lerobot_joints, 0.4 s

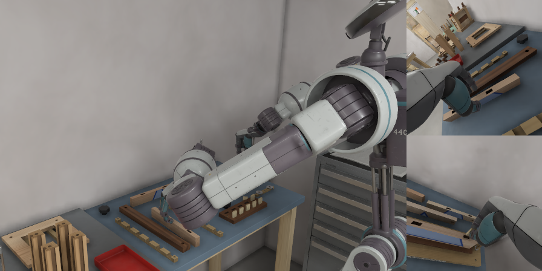R joints 97 49 -116 115 29 -67 104, 659 -188 157, 10 1 -100, 97 -23 9, 0, tips 21 48 152, 25 69 154, 9 56 79. L joints 52 45 -64 104 30 -114 133, 588 304 66, 0 0 -100, -8 -100 0, 31, tips 21 -32 153, 29 -84 154, 6 -84 154. Torso joints 556. Base. Camera -467 1262 894, 65 -68 -33, -72 -70 3
{"right_j1.pos": 96.6, "right_j2.pos": 48.7, "right_j3.pos": -115.5, "right_j4.pos": 115.4, "right_j5.pos": 28.8, "right_j6.pos": -67.0, "right_j7.pos": 104.0, "right_grip.pos": 0, "right_thumb_x.pos": 21.0, "right_thumb_y.pos": 48.0, "right_thumb_z.pos": 152.3, "right_index_x.pos": 25.1, "right_index_y.pos": 68.7, "right_index_z.pos": 154.4, "right_middle_x.pos": 8.9, "right_middle_y.pos": 55.6, "right_middle_z.pos": 78.7, "left_j1.pos": 51.6, "left_j2.pos": 44.6, "left_j3.pos": -64.4, "left_j4.pos": 104.4, "left_j5.pos": 30.0, "left_j6.pos": -114.3, "left_j7.pos": 133.3, "left_grip.pos": 26, "left_thumb_x.pos": 21.1, "left_thumb_y.pos": -32.1, "left_thumb_z.pos": 152.6, "left_index_x.pos": 29.3, "left_index_y.pos": -83.7, "left_index_z.pos": 154.4, "left_middle_x.pos": 6.0, "left_middle_y.pos": -83.5, "left_middle_z.pos": 154.2, "t1.pos": 556.2, "forward.pos": 0.0, "left.pos": 0.0, "turn_left.pos": 0.0}

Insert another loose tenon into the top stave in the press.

{"right_j1.pos": 95.1, "right_j2.pos": 47.8, "right_j3.pos": -115.8, "right_j4.pos": 115.4, "right_j5.pos": 25.7, "right_j6.pos": -69.0, "right_j7.pos": 105.9, "right_grip.pos": 0, "right_thumb_x.pos": 27.8, "right_thumb_y.pos": 85.0, "right_thumb_z.pos": 134.3, "right_index_x.pos": 31.9, "right_index_y.pos": 31.7, "right_index_z.pos": 134.3, "right_middle_x.pos": 8.9, "right_middle_y.pos": 55.9, "right_middle_z.pos": 78.8, "left_j1.pos": 51.6, "left_j2.pos": 44.6, "left_j3.pos": -64.4, "left_j4.pos": 104.4, "left_j5.pos": 30.0, "left_j6.pos": -114.3, "left_j7.pos": 133.3, "left_grip.pos": 26, "left_thumb_x.pos": 21.8, "left_thumb_y.pos": -31.6, "left_thumb_z.pos": 152.6, "left_index_x.pos": 29.3, "left_index_y.pos": -83.8, "left_index_z.pos": 154.3, "left_middle_x.pos": 6.0, "left_middle_y.pos": -83.6, "left_middle_z.pos": 154.2, "t1.pos": 556.2, "forward.pos": 0.0, "left.pos": 0.0, "turn_left.pos": 0.0}
